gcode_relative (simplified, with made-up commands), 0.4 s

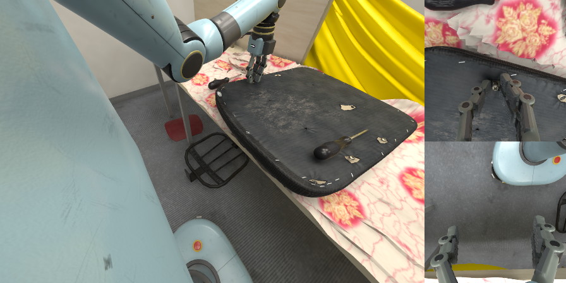R 217 -242 743, 0 0 -100, 0 100 0, 104. L 546 424 821, 1 0 -100, 100 4 1, 17. Camera 116 63 1104, 35 52 -78, 83 -55 0

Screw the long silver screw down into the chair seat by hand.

T1 G91 G1 X0.1 Y0.1 Z0.0
T2 G91 G1 X0.0 Y0.1 Z0.1 A-0.3 B0.2 C51.5 S16.6
